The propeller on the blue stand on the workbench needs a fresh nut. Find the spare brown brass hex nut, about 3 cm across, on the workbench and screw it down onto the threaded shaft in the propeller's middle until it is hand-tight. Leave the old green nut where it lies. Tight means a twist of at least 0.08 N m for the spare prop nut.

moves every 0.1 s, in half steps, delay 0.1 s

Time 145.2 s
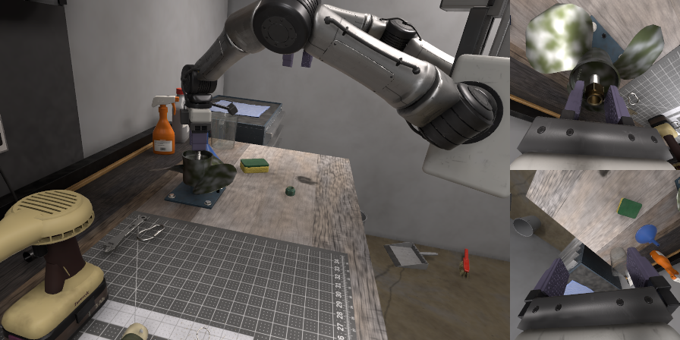C523 R542523537500600500428500431094e623491534 L469577454500600500541500409036e516493399

L500500500500392500500e500500498
L500500500500392500500e500498500
L500500500500390500500
L500500500500414500500
L500498500500458500500
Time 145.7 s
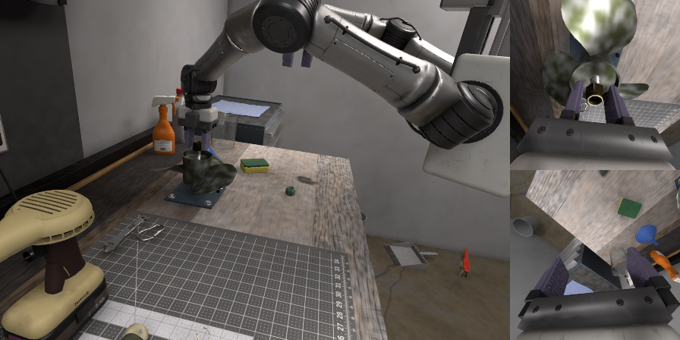C523 R542523537500600500428500431094e623491534 L469577454501600500599499487036e516492399

L500500500
hold
L500500500500500500485
L500500500
hold
hold
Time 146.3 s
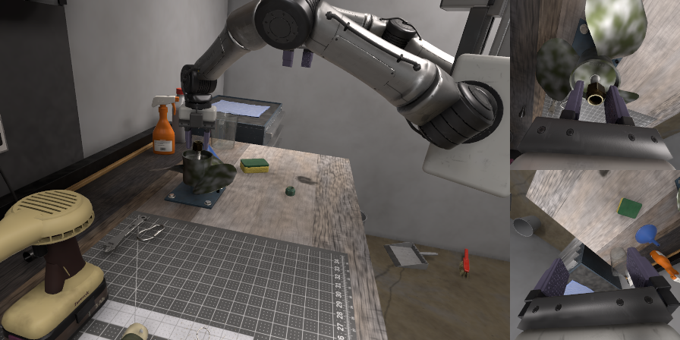C523 R542523537500600500428500431094e623491534 L469577454501600500600499506036e517491401

hold
hold
hold
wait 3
L500500500500544500500
L500500500500590500500
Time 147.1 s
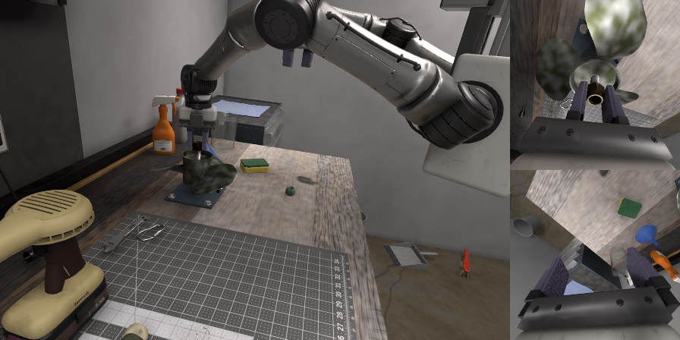C523 R542523537500600500428500431094e623491534 L469577454501600500600499502026e517491400

L500500500500608500500
L500500500500608500500
L500500500500610500500
L500500500500610500500
L500500500500610500500
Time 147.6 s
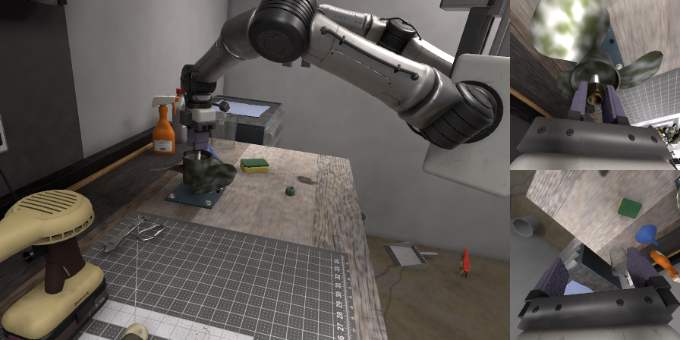C523 R542523538500600500428500431094e623491534 L469577454500600500557500418026e515497395

L500500500500608500500
L502500500500608500500
L502500500500610500500
L502500500500610500500
L501500498500610498500
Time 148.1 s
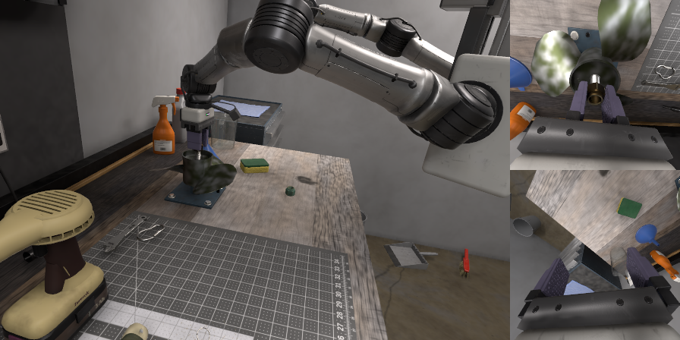C523 R542523538500600500428500431094e623491534 L469577454500600500461500408026e513502392

L501500498500608498500e500502498
L501500498500608498500
L501500498500610498500e500500500
L500500498500610498500e503494503
L500500498500610498500
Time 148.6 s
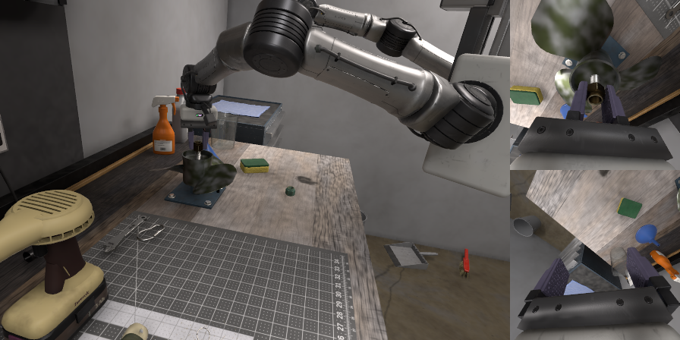C523 R542523538500600500428500431094e623491534 L469577454500600500401500484026e513503390

L500500498500608498500
L499500496500608498500e500498502
L499500496500610500500
L500500498500610500500e501494504
L498500499498608500500
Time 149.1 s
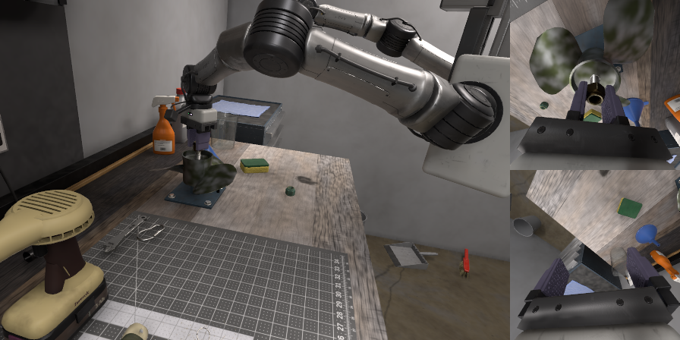C523 R542523538500600500428500431094e623491534 L469577454500600500427500568026e513503390

L498500499500608500500
L498500499500610500500e501496504
L498500499500610500500
L498500499500602500510
L498500499500564500500
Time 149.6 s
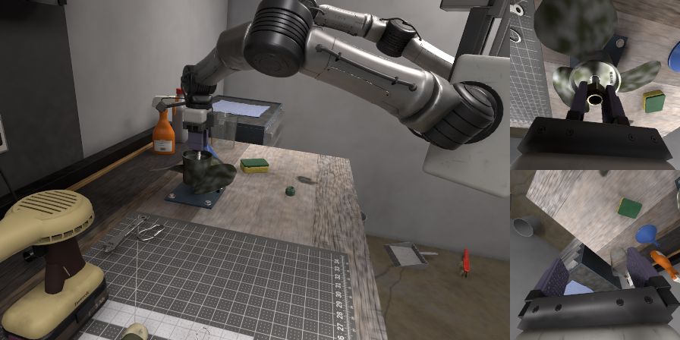C523 R542523538500600500428500431094e623491534 L469577454500600500527500596026e513503390

L498500499500524500500
L498500500
L500500502500492500500
L500500502500454500500
L500500500500414500500
